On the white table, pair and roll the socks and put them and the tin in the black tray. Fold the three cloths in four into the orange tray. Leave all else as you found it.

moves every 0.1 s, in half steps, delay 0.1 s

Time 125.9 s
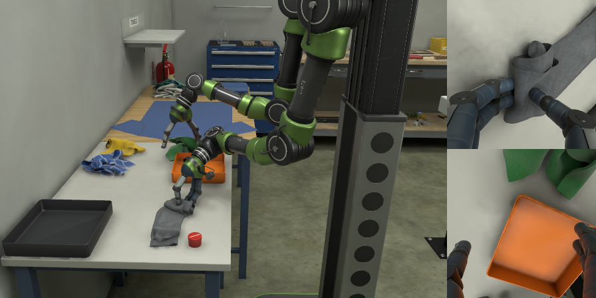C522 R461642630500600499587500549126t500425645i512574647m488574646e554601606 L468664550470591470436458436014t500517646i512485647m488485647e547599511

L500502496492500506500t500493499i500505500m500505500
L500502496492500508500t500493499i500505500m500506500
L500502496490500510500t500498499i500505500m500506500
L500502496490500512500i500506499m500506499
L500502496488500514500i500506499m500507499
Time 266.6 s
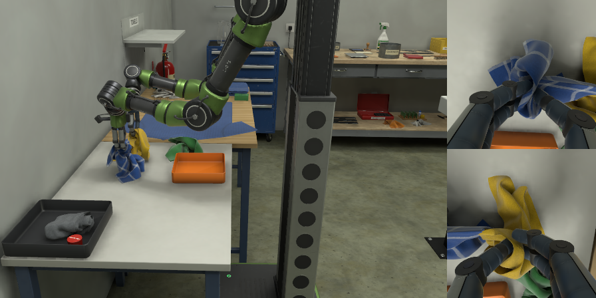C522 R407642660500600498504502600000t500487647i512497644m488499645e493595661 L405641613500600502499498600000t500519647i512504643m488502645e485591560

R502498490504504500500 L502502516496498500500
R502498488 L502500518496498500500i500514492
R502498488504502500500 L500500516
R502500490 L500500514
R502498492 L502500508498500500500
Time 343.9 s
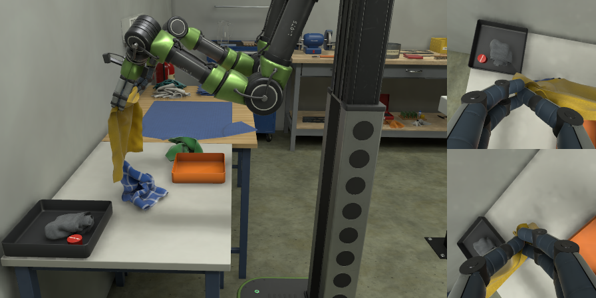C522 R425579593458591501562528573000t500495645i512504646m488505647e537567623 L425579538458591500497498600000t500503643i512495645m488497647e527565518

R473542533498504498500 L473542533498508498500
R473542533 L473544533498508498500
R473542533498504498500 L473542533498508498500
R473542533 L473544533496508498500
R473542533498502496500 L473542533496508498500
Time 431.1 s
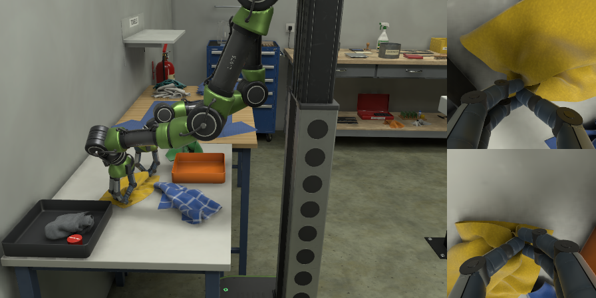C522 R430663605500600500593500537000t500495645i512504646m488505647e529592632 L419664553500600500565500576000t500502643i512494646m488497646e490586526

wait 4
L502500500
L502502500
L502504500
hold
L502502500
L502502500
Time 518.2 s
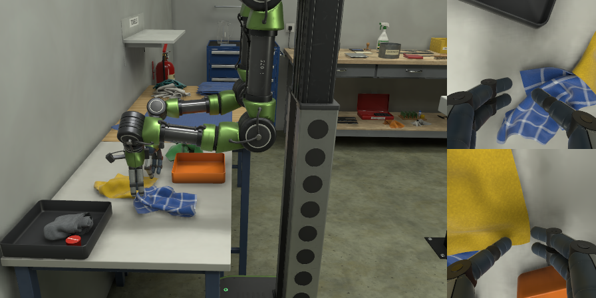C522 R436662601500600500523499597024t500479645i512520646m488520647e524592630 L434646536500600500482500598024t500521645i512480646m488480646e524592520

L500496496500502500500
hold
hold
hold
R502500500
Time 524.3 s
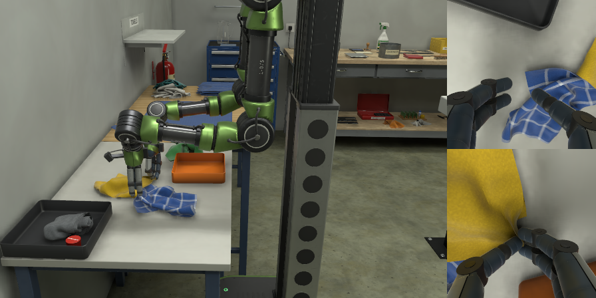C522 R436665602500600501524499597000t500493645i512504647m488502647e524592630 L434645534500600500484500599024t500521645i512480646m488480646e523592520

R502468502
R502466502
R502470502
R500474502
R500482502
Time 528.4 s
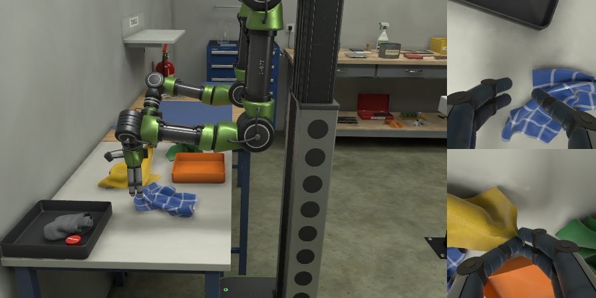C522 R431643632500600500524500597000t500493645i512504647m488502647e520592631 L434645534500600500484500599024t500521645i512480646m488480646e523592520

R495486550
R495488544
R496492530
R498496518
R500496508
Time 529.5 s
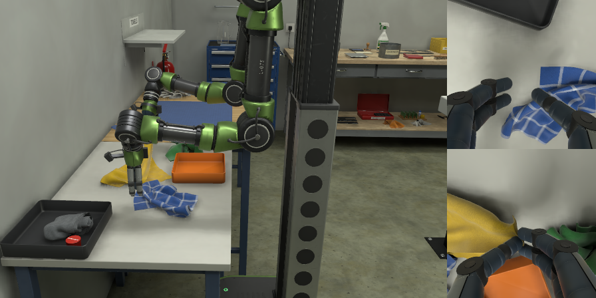C522 R429641642500600501524499597000t500493645i512504647m488502647e516591633 L434645534500600500484500599024t500521645i512480646m488480646e523592520

L504502530506490504500
L505504548510484508500
L505506568516478512500
L505508584518474514500
L506510592520472514500
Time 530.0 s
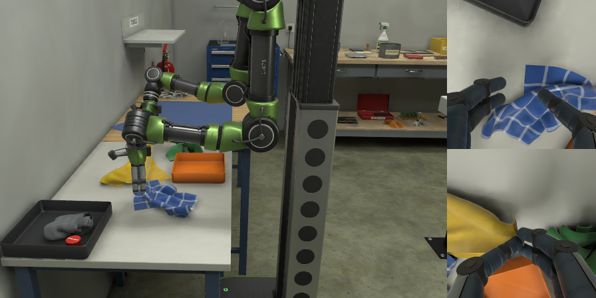C522 R429641642500600501524499597000t500493645i512504647m488502647e516591633 L434646544495600506474493596040t500529645i512472646m488472646e527592520

R502500500 L508510596522472514500
L506512596522470514500
L506514598522470514500
L504516600522472514500
L502518602522474512500
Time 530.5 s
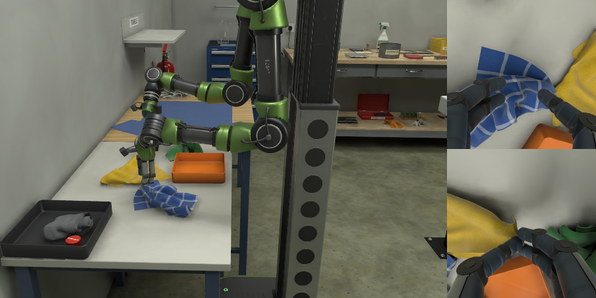C522 R429641642500600501524499597000t500493645i512504647m488502647e516591633 L434649564484597518456477587040t500529645i512472646m488472646e534591517

L498522604522476510500
L496524604520478510500
L496526606520478508500
L498524604520478508500
L498522596520480508500
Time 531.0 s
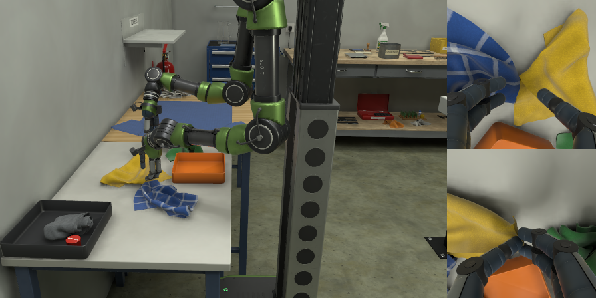C522 R429641642500600501524499597000t500493645i512504647m488502647e516591633 L433654589473592529443461572040t500529645i512472646m488472646e530591515

L497518582516484508500
L499512558512490504500
L501504536508494502500
L502502516
L502498506
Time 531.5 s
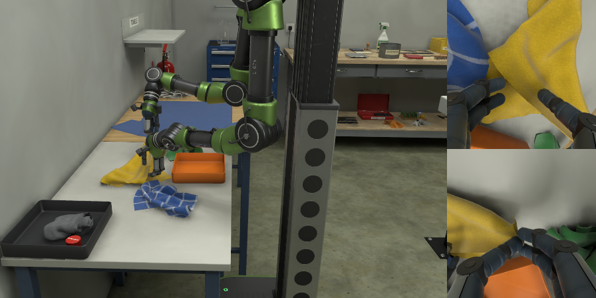C522 R429641642500600501524499597000t500493645i512504647m488502647e516591633 L432657601468589533439453564040t500529645i512472646m488472646e525592518

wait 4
L502500500
L502502500
L504506498
L506508498
L506512498
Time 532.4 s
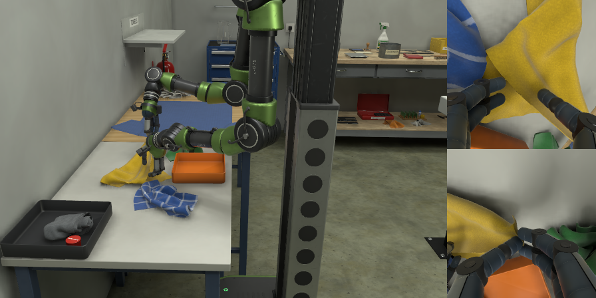C522 R429641642500600501524499597000t500493645i512504647m488502647e516591633 L432657601468588534439453563040t500529645i512472646m488472646e525592518

L504512498
L502512498
L500512498
L500514498
L498512498
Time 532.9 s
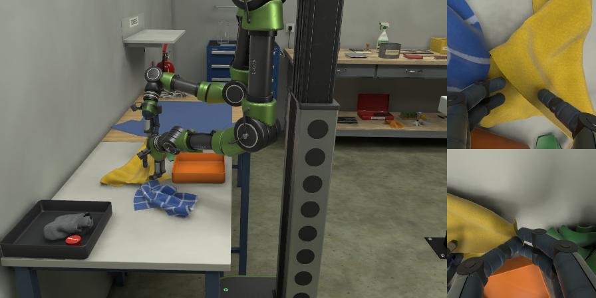C522 R429641642500600501524499597000t500493645i512504647m488502647e516591633 L433660601468588534439453563040t500529645i512472646m488472646e524592518

L494510498
L492506498
L490502496
L488500496
L488500496
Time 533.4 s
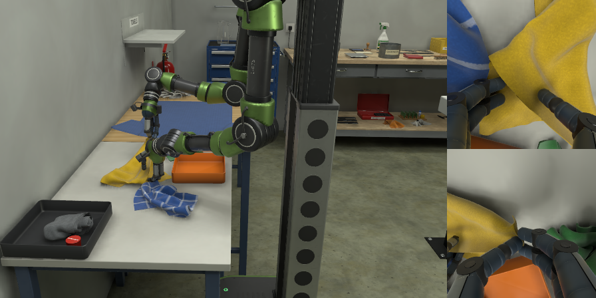C522 R429641642500600501524499597000t500493645i512504647m488502647e516591633 L431662601468588534439453563040t500529645i512472646m488472646e523592519

L488500496
L488498496
L488498496
L488498496
L492500496
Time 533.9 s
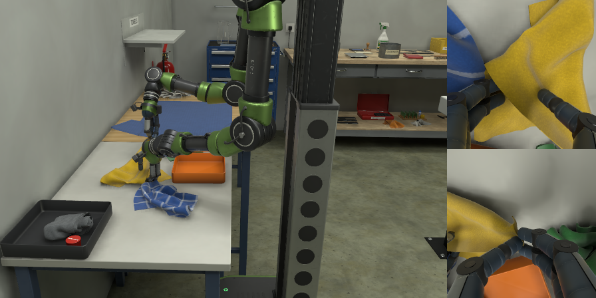C522 R429641642500600501524499597000t500493645i512504647m488502647e516591633 L428662600468588534438453563040t500529645i512472646m488472646e522592521

hold
L498498498
hold
hold
hold
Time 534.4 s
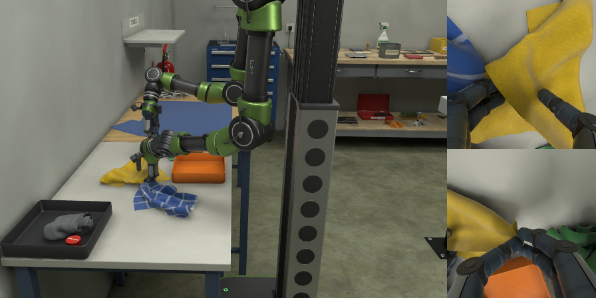C522 R429641642500600501524499597000t500493645i512504647m488502647e516591633 L427662600468588534439453563040t500529645i512472646m488472646e521592521

L504498496t500497500i500503500m500504500
L504498494t500496500i500504500m500505500
L506500492
L506500492t500496500i500504500m500504500
L506500492t500496500i500504500m500504500
L504498492i500504500m500504500
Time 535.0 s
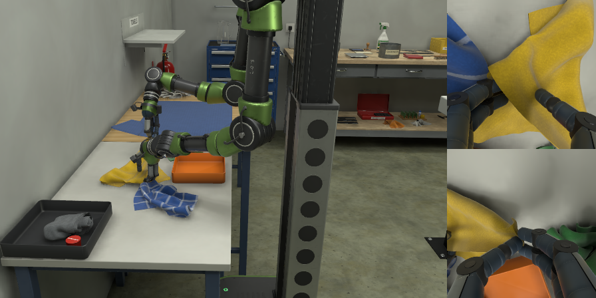C522 R429641642500600501524499597000t500493645i512504647m488502647e516591633 L427662599468588534439453563030t500525645i512477646m488477646e522592520

L504498492t500496500i500504500m500504500
L504498492t500496500i500504500m500504500
L506500492i500504500m500504500
L506498492t500496500i500504500m500504500
L506498492t500496500i500504500m500504500
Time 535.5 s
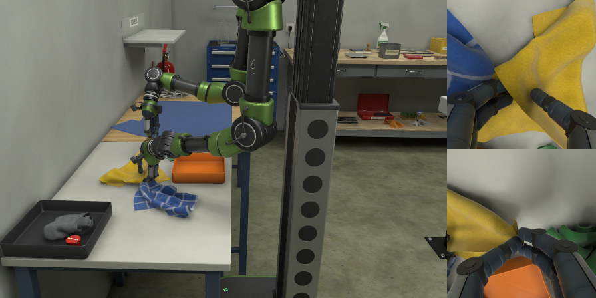C522 R429641642500600501524499597000t500493645i512504647m488502647e516591633 L428662597468588534439453563020t500520645i512482646m488482646e523592520

L504498492i500504500m500504500
L504500492t500496500i500504500m500504500
L504500492t500496500i500504500m500504500
Li500504500m500505500
Lt500496500i500504500m500505500
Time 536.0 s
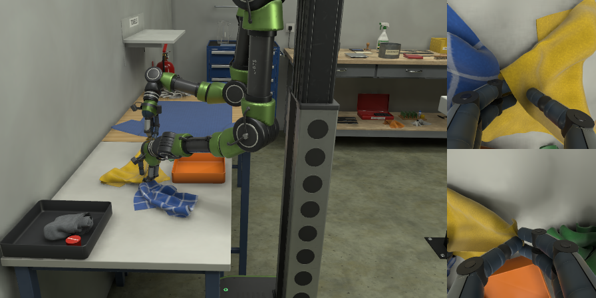C522 R429641642500600501524499597000t500493645i512504647m488502647e516591633 L429662596468588534439453563009t500514645i512487646m488488646e524592519

Lt500496500i500504500m500505500
Li500504500m500505500
Lt500496500i500504500m500505500
Lt500496500i500504500m500505500
Lt500496500i500505500m500505500
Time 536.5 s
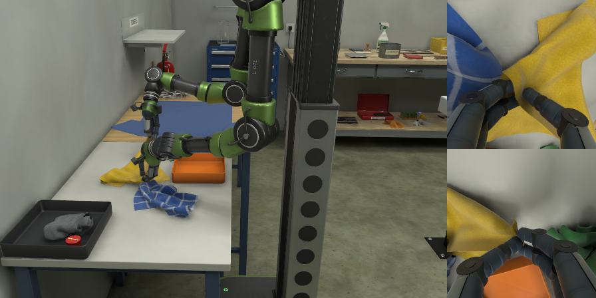C522 R429641642500600501524499597000t500493645i512504647m488502647e516591633 L429662595468588534439453563000t500510645i512493647m488495647e524592519

Lt500494500i500505500
Lt500499500i500506500
Lt500493497i500505498m500507497
Lt500484492i500512494m500514493
L502498500t500477487i500517490m500519490
Lt500475486i500519490m500521489
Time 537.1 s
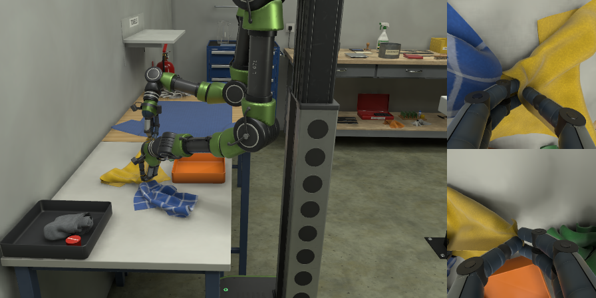C522 R429641642500600501524499597000t500493645i512504647m488502647e516591633 L429662595468588534439453563000t500510647i512495648m488496648e524592519

Lt500476487m500520490
L502498498i500518491
L502496498
L502492498498502500500m500518490
L500484498494502498500
L500476496490504496500
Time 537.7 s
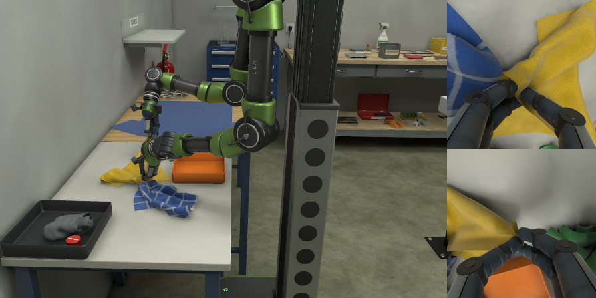C522 R429641642500600501524499597000t500493645i512504647m488502647e516591633 L429662595468588534439453564000t500508646i512496647m488498647e524592519

L498470494488506492500
L498464492488506492500
L496462492486506490500
L498464492486506492500
L498466492488506492500
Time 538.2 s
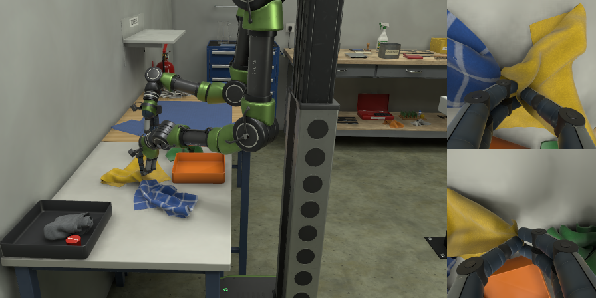C522 R429641642500600501524499597000t500493645i512504647m488502647e516591633 L428656594473592528439462570000t500508646i512496647m488498647e524592519

L498474494490506494500
L500482496
L500490498
hold
L502496498
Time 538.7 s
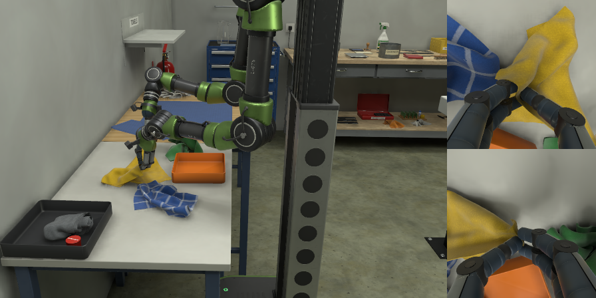C522 R429641642500600501524499597000t500493645i512504647m488502647e516591633 L428651593478595522440469574000t500508645i512496647m488498647e522592520

hold
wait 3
R500498500 L500500500
R496498500 L496500500 B498500500
R490498498 L490498498 B495500500
R486498498 L484498498 B492500500
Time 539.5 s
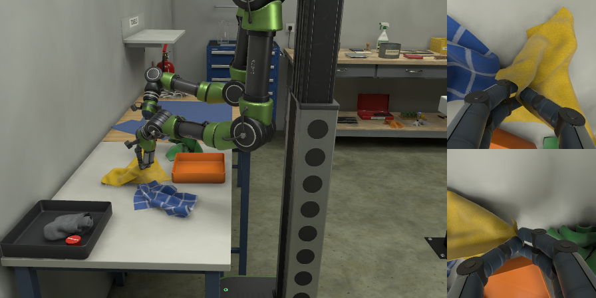C522 R429641642500600501524499597000t500493645i512504647m488502647e516591633 L428651593478595522440469574000t500508645i512496647m488498647e522592520

R482498498 L480498498 B490500500
R476498500 L476498500 B487500500
R470498500 L470498500 B486500500
R466498501 L466498501 B485500500
R464498501 L464498499 B485500500
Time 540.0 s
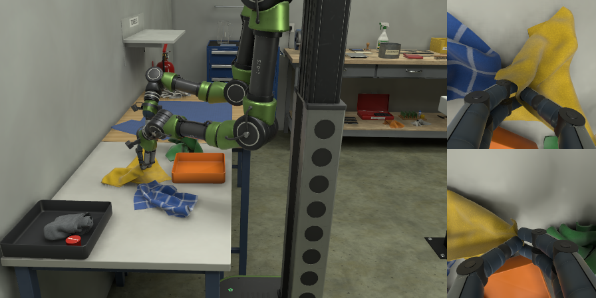C522 R430641642500600501524499597000t500493645i512504647m488502647e517591634 L429651593478595522440469574000t500508645i512496647m488498647e524592522

R464498501 L464498499 B485500500
R466498499 L468498499 B486500500
R470498498 L470498500 B487500500
R474498498 L474500498 B489500500
R480498500 L478498500 B492500500
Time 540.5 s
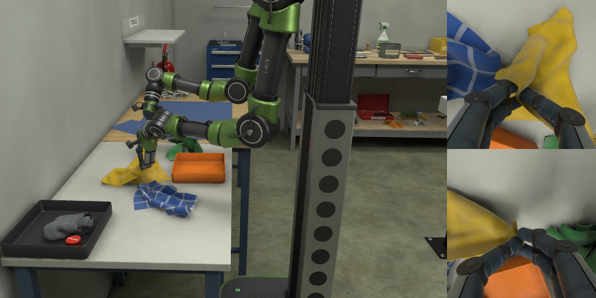C522 R430641642500600501524499597000t500493645i512504647m488502647e518589636 L429651593478595522440469574000t500508645i512496647m488498647e526591525

R484498500 L484500498 B494500500
hold
R496498498
hold
hold
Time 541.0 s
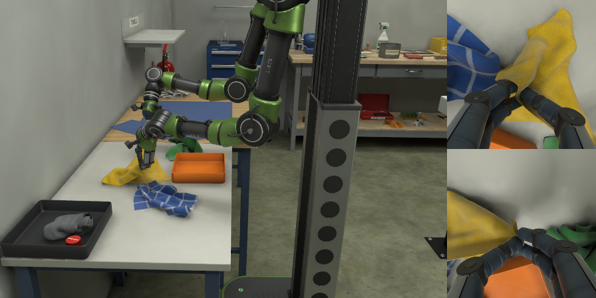C522 R430641642500600501524499597000t500493645i512504647m488502647e517589636 L428651593478595522440469574000t500508645i512496647m488498647e526591527

hold
hold
R504494498 L504494498
R504490494500500502500 L504490494498502500500
R506480486500500504500 L506476488494504498500
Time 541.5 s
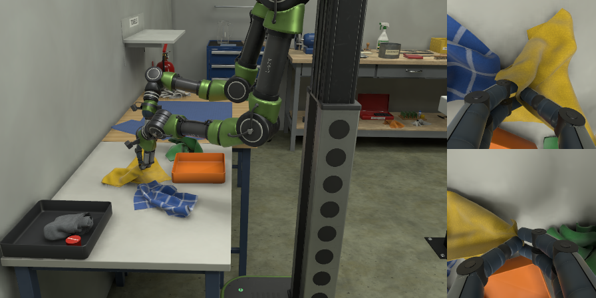C522 R430641642500600501524500597000t500493645i512504647m488502647e518589636 L428651593478595522440469574000t500508645i512496647m488498647e526591527

R510468478500502506500 L508460480492506498500
R514454470500502508500 L512444474488508498500
R517444466500502508500 L515432468486510496500
R519438462500502510500 L517426466484512496500
R519436460500502510500 L517424464484512496500
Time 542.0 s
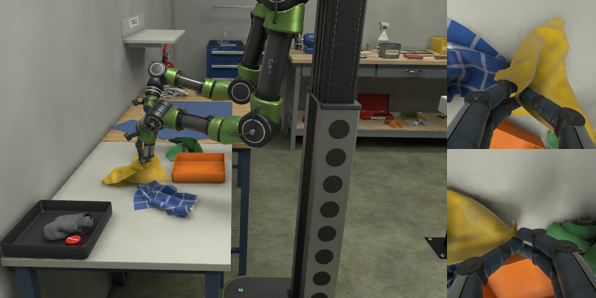C522 R431634637496600501525501597000t500493645i512504647m488502647e522590634 L430642589480596517444474578000t500507645i512496647m488498647e528591526

R519438460498502510500 L517424464482512496500
R519438458498502510500 L517424464482512494500
R521438458498504508500 L517424464482512494500
R521438458500504508500 L517424464484512496500
R523440456500504506500 L519426460486510496500
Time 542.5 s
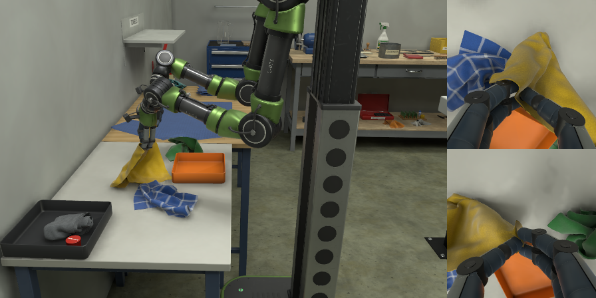C522 R435619628488599500527503596000t500493645i512504647m488502647e529591632 L433625580484599506451487586000t500507645i512496647m488498647e527591525

R525442456498504504500 L521430458490508498500
R525444454498506504500 L525432454
R525444454 L527436450496502500500
R525444454500506502500 L527438448
R527444454498506502500 L527438446498500502500
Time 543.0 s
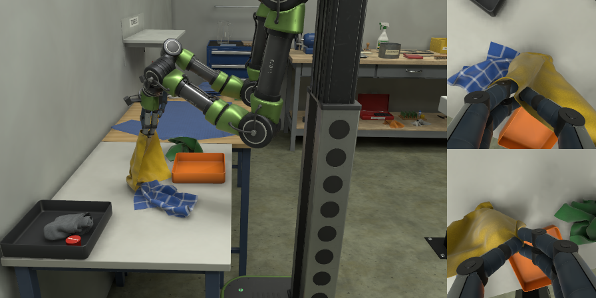C522 R440607619484599500530504595000t500493645i512504647m488502647e531591630 L438610571485599501455492589000t500507645i512496647m488498647e528591524

R527444454498506502500 L527438446
R527444454498506502500 L529438446500500502500
R527444454 L529440448500500502500
R527444454498506502500 L529440448
R527444456498506502500 L531438447
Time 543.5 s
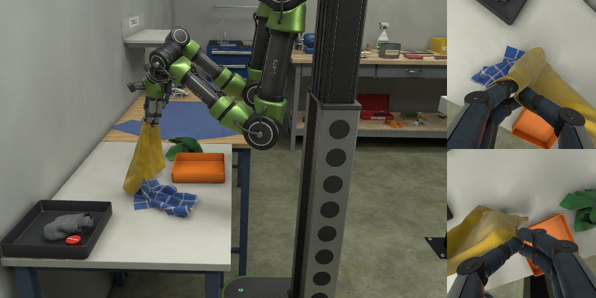C522 R445597610483599500534505594000t500493645i512504647m488502647e531591630 L443599561483599501455492589000t500507645i512496647m488498647e530591522

R529444458498508500500 L533438447500498500500
R531446459498510500500 L535438449
R533446459498510500500 L535440451500496500500
R529450464498510500500 L533446455498496500500
R525458470500508500500 L527454462498496500500
